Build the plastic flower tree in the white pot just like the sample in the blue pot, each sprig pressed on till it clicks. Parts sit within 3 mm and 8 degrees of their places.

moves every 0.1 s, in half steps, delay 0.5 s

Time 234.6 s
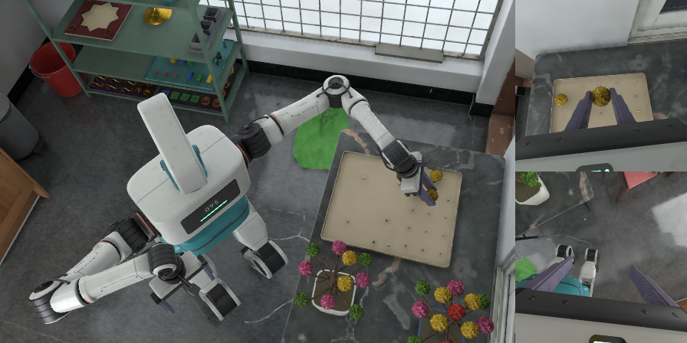C558 R404839354500600500423500436128e332786336 L582875433549586488476500403040e517824508

L418448447e507454453
L418450447
L417450449499502502500
L417452449
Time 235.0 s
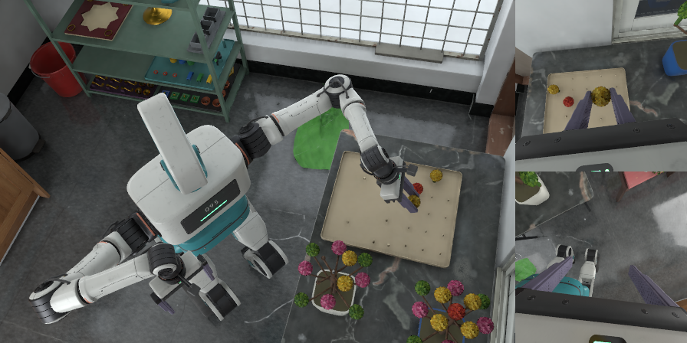C558 R404839354500600500423500436128e332785336 L565862422549586488476501403040e520817501

L417452449
L417454446
L417456446e481444430
L416458448e474444429
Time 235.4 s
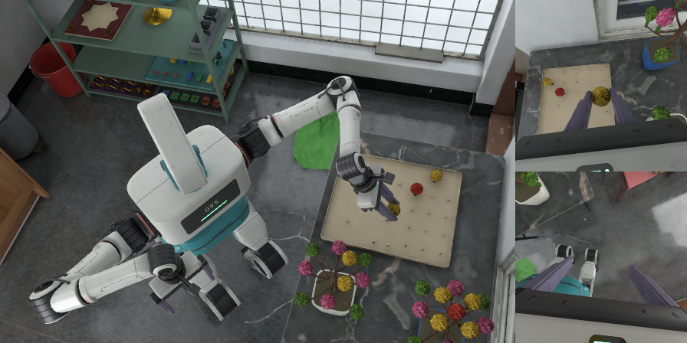C558 R404839354500600500423500436128e332786336 L547851410549586488475501403040e521807490

L414460446500502500500e463440433
L413468445e453438435
L413476445e452448434
L420498452e463470436
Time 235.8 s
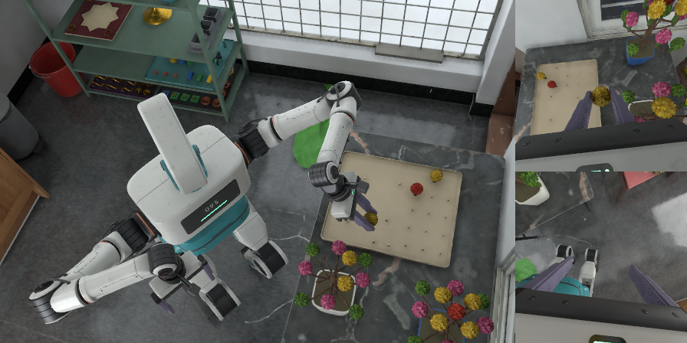C558 R404839354500600500423500436128e332786336 L529840398549586487475500403040e518795475

L435520459e474486445
L463536476
L487538491
L498524499
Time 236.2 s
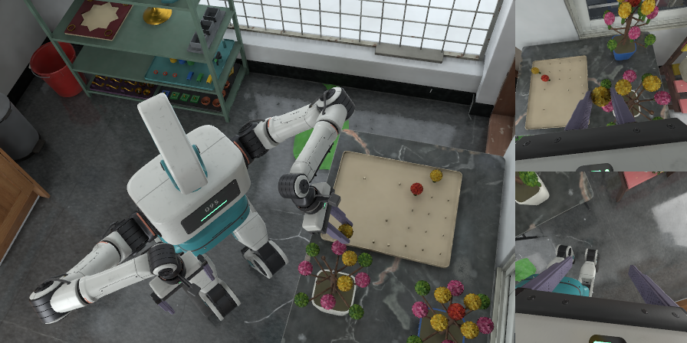C558 R404839354500600500423500436128e332786336 L510832386549586488474501403040e509782460

hold
hold
hold
L502508501502500501500
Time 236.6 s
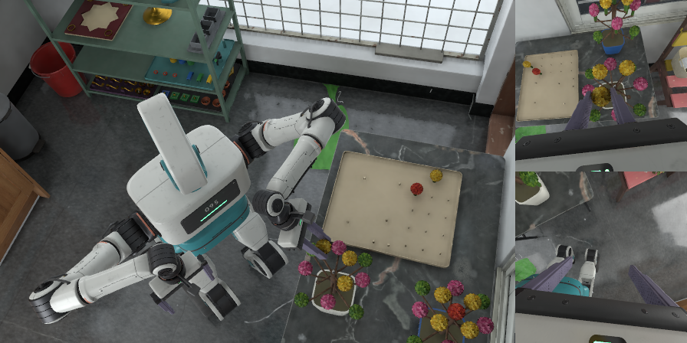C558 R404839353500600500423500436128e332786336 L498837379549586487474501403040e506781451

L502514501
L502516501
L500514500
L500512500
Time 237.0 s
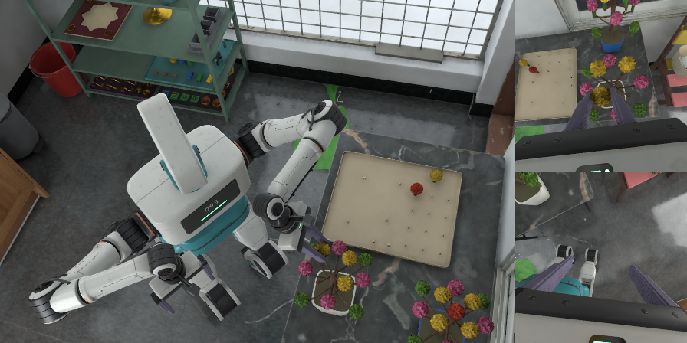C558 R404839354500600500423500436128e332786336 L498839379548586487474500403040e506782451

L500514500497500500500
L499514502494500498500
L497512503493500496500
L499506502
